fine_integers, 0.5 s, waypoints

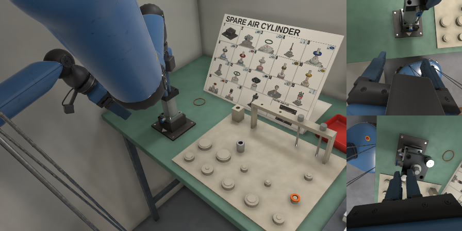R 470 124 973, 0 1 -100, 96 27 0, 15. L 354 205 955, 46 -20 -86, -39 -92 0, 80. Base. Camera -8 -416 1431, 53 58 -61, 64 -75 -15
47044,12432,97270,-18977,-24983,-93,1473,35370,20512,95451,28764,-5803,7761,8009,0,0,0

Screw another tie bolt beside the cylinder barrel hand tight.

47073,12437,97237,-25727,-17998,-104,2973,35392,20490,95446,28766,-5804,7758,8009,-1,-19,-3
